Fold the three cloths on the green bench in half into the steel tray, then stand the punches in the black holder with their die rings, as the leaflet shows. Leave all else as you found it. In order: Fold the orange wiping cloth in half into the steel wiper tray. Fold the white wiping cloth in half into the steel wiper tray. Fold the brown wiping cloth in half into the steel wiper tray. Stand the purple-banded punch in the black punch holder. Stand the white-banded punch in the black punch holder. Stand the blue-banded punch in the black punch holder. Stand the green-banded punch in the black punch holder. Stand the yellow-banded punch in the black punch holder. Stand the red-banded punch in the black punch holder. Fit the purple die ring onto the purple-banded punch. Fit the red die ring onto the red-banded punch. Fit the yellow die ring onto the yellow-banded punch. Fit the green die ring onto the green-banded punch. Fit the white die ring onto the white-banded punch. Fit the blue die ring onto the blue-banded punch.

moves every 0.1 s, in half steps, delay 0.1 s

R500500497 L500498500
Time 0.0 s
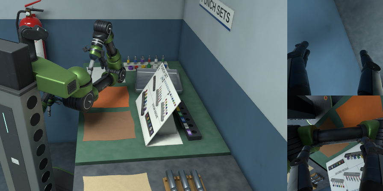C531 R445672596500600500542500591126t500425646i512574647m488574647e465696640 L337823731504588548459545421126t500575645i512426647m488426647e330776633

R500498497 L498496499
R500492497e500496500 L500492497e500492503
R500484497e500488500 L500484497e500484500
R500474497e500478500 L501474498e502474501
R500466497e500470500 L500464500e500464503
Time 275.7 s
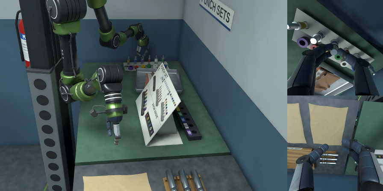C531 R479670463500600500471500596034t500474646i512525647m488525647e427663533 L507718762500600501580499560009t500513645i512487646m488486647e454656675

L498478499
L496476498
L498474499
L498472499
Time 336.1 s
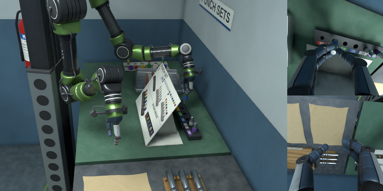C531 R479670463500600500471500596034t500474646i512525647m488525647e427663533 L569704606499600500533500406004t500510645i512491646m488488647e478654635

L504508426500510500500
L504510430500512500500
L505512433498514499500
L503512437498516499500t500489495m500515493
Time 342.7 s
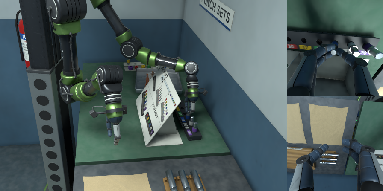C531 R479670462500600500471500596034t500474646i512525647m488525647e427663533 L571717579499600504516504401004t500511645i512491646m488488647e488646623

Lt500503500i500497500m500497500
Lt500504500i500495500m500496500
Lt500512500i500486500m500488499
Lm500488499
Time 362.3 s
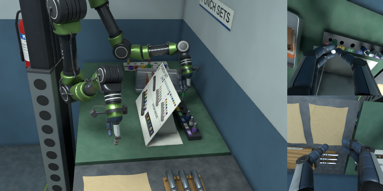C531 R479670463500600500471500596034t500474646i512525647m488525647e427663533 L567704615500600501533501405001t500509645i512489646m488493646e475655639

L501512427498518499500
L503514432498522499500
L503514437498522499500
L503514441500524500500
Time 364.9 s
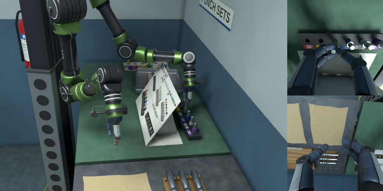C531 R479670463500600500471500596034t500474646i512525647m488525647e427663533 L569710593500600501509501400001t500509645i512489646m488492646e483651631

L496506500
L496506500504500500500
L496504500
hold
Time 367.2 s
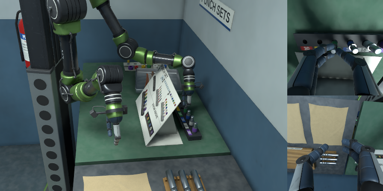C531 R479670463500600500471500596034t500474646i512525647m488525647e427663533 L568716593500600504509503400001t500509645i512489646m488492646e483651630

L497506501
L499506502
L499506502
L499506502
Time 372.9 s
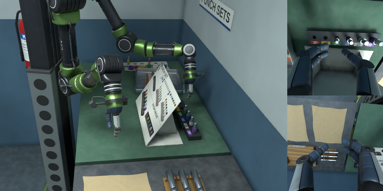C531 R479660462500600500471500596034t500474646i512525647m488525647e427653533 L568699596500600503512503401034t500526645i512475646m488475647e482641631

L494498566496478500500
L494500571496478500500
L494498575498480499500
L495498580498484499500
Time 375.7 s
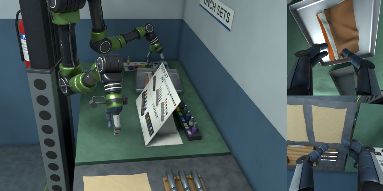C531 R479660463500600500471500596034t500474646i512525647m488525647e427653533 L526703696500600499595500468036t500527645i512474646m488474647e443653647

L436500573502460501500
L436502569502460501500
L439502568502460501500
L440502566500460500500
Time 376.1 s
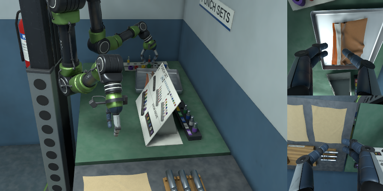C531 R479660463500600500471500596034t500474646i512525647m488525647e427653533 L516703708500600500600500491036t500527645i512474646m488474647e441653646

L442500567500460500500
L443500565502462501500
L444502563502462501500
L444502563502464501500
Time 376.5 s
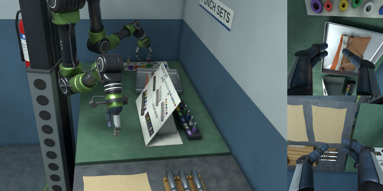C531 R479660463500600500471500596034t500474646i512525647m488525647e427653533 L507704719500600500599500513036t500527645i512474646m488474647e440653646

L446502563500464500500
L448502563500464500500
L449502562500466500500
L451504563502466501500
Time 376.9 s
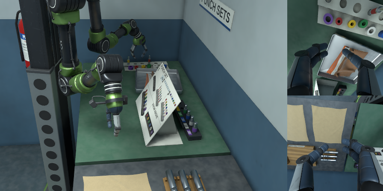C531 R479660463500600500471500596034t500474646i512525647m488525647e427653533 L498704729500600499594500533036t500527645i512474646m488474647e440653648

L452504561502468501500
L453504562502470501500
L454506564502472501500
L456508565500474500500
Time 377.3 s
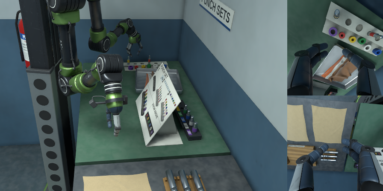C531 R479660463500600500471500596034t500474646i512525647m488525647e427653533 L491705739500600500587500549036t500527645i512474646m488474647e441653651

L458512566500474500500
L458516566500476500500
L462520562502478501500
L469522554502480501500
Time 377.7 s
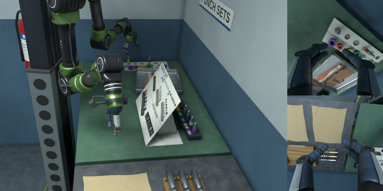C531 R479660463500600500471500596034t500474646i512525647m488525647e427653533 L484707750500600499579500561036t500527645i512474646m488474647e442652657

L478526545502484501500
L485530535502488501500
L491522522
hold
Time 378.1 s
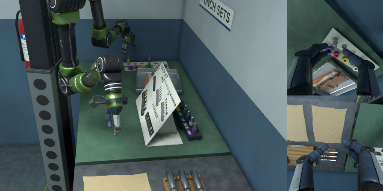C531 R479660463500600500471500596034t500474646i512525647m488525647e427653533 L481712758500600500574500568036t500527645i512474646m488474647e443651663

hold
L498500499
hold
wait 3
L499498497
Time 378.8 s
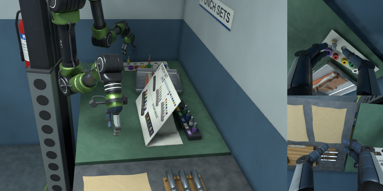C531 R479660463500600500471500596034t500474646i512525647m488525647e427653533 L481713758500600500573500568036t500527645i512474646m488474647e443651664

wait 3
L498504499
L498508499
L498514499
L498516499
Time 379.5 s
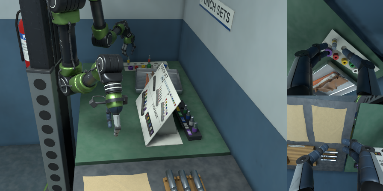C531 R479660463500600500471500596034t500474646i512525647m488525647e427653533 L481714758500600500573500568036t500527645i512474646m488474647e443651664

L498520499
L498522499
L498524499
L498524499
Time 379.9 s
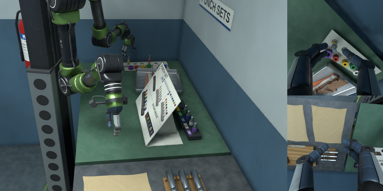C531 R479660463500600500471500596034t500474646i512525647m488525647e427653533 L481717758500600500573500568036t500527645i512474646m488474647e444650664

L496524498
L498520499
L498518499
L498514499
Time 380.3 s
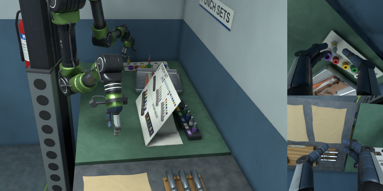C531 R479660463500600500471500596034t500474646i512525647m488525647e427653533 L481721758500600500573500568036t500527645i512474646m488474647e444650664

L498510499498500499500
hold
hold
hold
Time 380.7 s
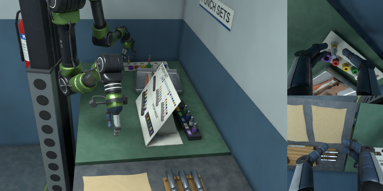C531 R479660463500600500471500596034t500474646i512525647m488525647e427653533 L481723758500600500573500568036t500527645i512474646m488474647e444650665

hold
Lt500495500i500505500m500506500
hold
Lt500495500i500505500m500506500
Lt500495500i500505500m500506500
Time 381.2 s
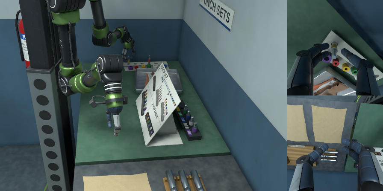C531 R479660463500600500471500596034t500474646i512525647m488525647e427653533 L481723758500600499573500568028t500523645i512477646m488479647e444650665

Lt500495500i500505500m500506500
Lt500495500i500505500m500506500
Lt500495500i500505500m500506500
Lt500495500i500505500m500506500
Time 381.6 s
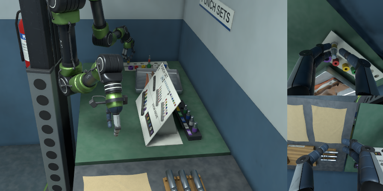C531 R479660463500600500471500596034t500474646i512525647m488525647e427653533 L481723758500600499573500568016t500517645i512483646m488485647e444650665

Lt500495500i500505500m500506499
Lt500501500i500505500m500501499
Lt500501500i500505500
Lt500495498i500502499m500504498
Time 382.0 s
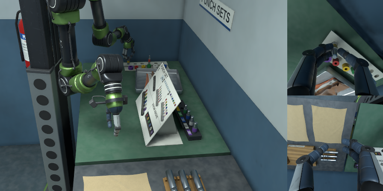C531 R479660463500600500471500596034t500474646i512525647m488525647e427653533 L481723758500600499573500568011t500516646i512488647m488488647e444650665

Lt500489496i500504498m500508498
Lt500486495i500506497m500510497
Lt500489496
Li500507497
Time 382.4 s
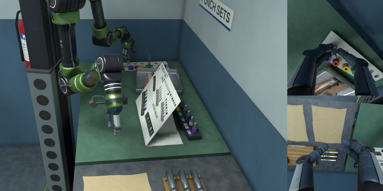C531 R479660463500600500471500596034t500474646i512525647m488525647e427653533 L481723758500600499573501568007t500513645i512488647m488488647e444650665

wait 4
L498494499
L498488499
L498484499503500499500
L497478496
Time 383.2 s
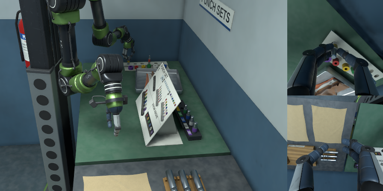C531 R479660463500600500471500596034t500474646i512525647m488525647e427653533 L481722758500600499573500568007t500513645i512488646m488488647e444650665

L497476496
L497474496
L498472499t500489495i500509496m500511495
L498472499t500487495i500510496m500512495
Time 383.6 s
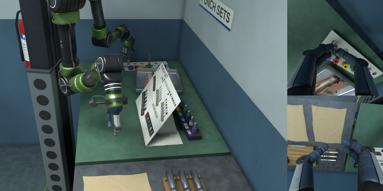C531 R479660463500600500471500596034t500474646i512525647m488525647e427653533 L481719758500600500573500568007t500513645i512488646m488488647e443651664

L498472499t500486494i500511495m500513494
L499476497
L499478497
L500482496m500513495
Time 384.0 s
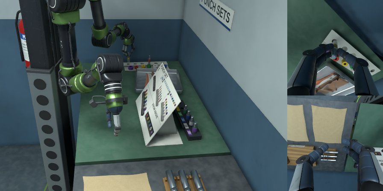C531 R479660463500600500471500596034t500474646i512525647m488525647e427653533 L481715758500600501573499568007t500513645i512489646m488489647e443651663

L499486497
hold
hold
hold
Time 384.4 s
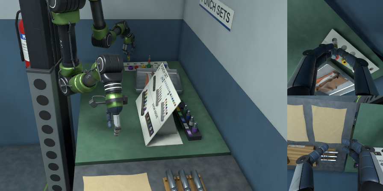C531 R479660463500600500471500596034t500474646i512525647m488525647e427653533 L481713758500600500573499568007t500513645i512489646m488489647e443651663

L504484488500504500500
L509472478500508500500
L516464468500512500500
L521462463500516500500
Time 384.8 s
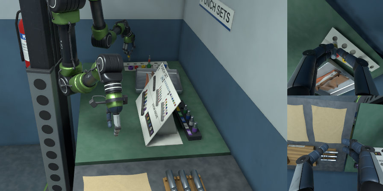C531 R479660463500600500471500596034t500474646i512525647m488525647e427653533 L482711756500600500575500566007t500513645i512489646m488489647e443651662

L526468462500520500500
L528476462500522500500
L533484461498524499500
L535488462498526499500
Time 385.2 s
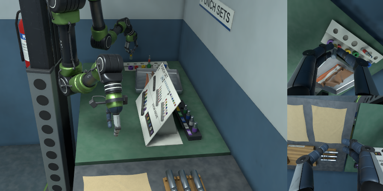C531 R479660463500600500471500596034t500474646i512525647m488525647e427653533 L486706750500600501581500558007t500513645i512489646m488489647e443652658

L538488461500528500500
L540490460500528500500
L543490459500530500500
L546492458498530499500
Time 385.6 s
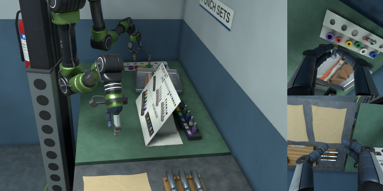C531 R479660463500600500471500596034t500474646i512525647m488525647e427653533 L493705744500600501589500545007t500513645i512489646m488489647e443652656

L547494456498532499500
L549494455498534499500
L550494454500534500500
L553494453500536500500
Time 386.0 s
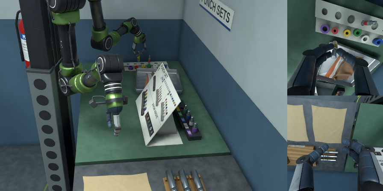C531 R479660463500600500471500596034t500474646i512525647m488525647e427653533 L501704737500600500596500528007t500513645i512489646m488489647e444652655

L555494449500536500500
L554494446498536499500
L556494443498538499500
L556496441499538497500
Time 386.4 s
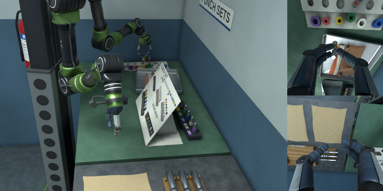C531 R479660463500600500471500596034t500474646i512525647m488525647e427653533 L510703729499600500600501508007t500513645i512489646m488489647e445652655

L560496438501540498500
L561496437500540500500
L562496435500540500500
L563496433498540499500
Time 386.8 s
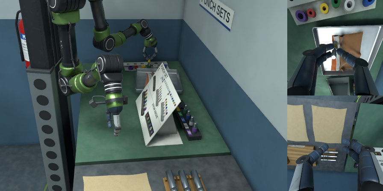C531 R479660463500600500471500596034t500474646i512525647m488525647e427653533 L520703719499600501599501486007t500513645i512489646m488489647e447652654

L564496431498540499500
L565496429498540499500
L564496427498542499500
L562496426498542499500
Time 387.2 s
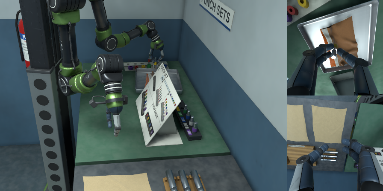C531 R479660463500600500471500596034t500474646i512525647m488525647e427653533 L531703708499600500593501464007t500513645i512489646m488489647e451651655

L562496426499542497500
L560496425501542498500
L556498425500542500500
L554496424500542500500
